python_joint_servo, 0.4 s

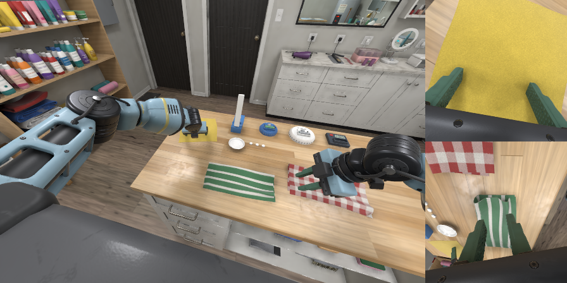R joints 99 58 -87 120 -95 64 140, 449 -184 982, 18 37 -91, -95 -16 -26, 30. L joints 106 24 -122 64 67 -47 -102, 694 256 867, 52 17 -84, 31 -95 0, 93. Torso joints 472. Base. Head 15 45. Camera 148 20 1394, 68 18 -71, 26 -97 0
right.servo_j([1.727, 1.008, -1.516, 2.086, -1.664, 1.118, 2.435])
right.gripper.move(0.030)
left.servo_j([1.854, 0.410, -2.130, 1.117, 1.162, -0.814, -1.772])
left.gripper.move(0.093)
torso.move(0.472)
base.move(0.000, 0.000, 0.000)
head.move(0.260, 0.785)

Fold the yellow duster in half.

right.servo_j([1.726, 1.007, -1.517, 2.085, -1.665, 1.118, 2.436])
left.servo_j([1.898, 0.555, -2.136, 1.391, 1.113, -0.848, -1.747])
